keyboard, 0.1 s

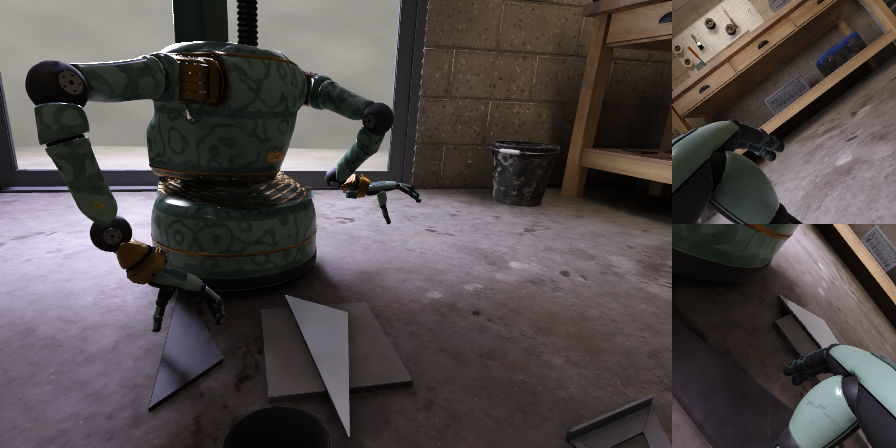R -244 378 638, 1 100 0, 92 -1 38, 81, tips 12 -11 103, 18 89 104, 3 90 105. L 191 277 1079, 61 79 -8, -79 59 -19, 81, tips 13 10 103, 18 -89 104, 4 -90 105. Camera 419, 1 29 96, 100 -4 0

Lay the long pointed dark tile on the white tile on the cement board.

R> f2 L> x1
